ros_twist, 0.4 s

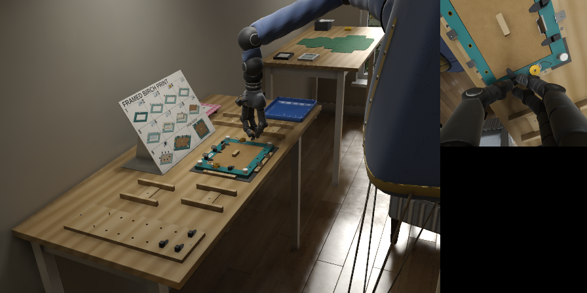R 550 -535 70, -1 1 -100, 75 -67 -1, 0, tips 0 -12 177, 15 14 179, -15 7 176. Base. Camera 229 1042 773, 26 -87 -43, -96 -26 -6

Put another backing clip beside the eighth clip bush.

twist: {linear: {x: 0.000, y: -0.008, z: -0.034}, angular: {x: 0.00, y: 0.00, z: -0.05}}
gripper: {position: 0.000}
thumb: {thumb_x: 0.000, thumb_y: 0.000, thumb_z: 0.000}
index: {index_x: 0.000, index_y: 0.000, index_z: 0.000}
middle: {middle_x: 0.000, middle_y: 0.000, middle_z: 0.000}
cmd_vel: {linear: {x: 0.000, y: 0.000}, angular: {z: 0.000}}
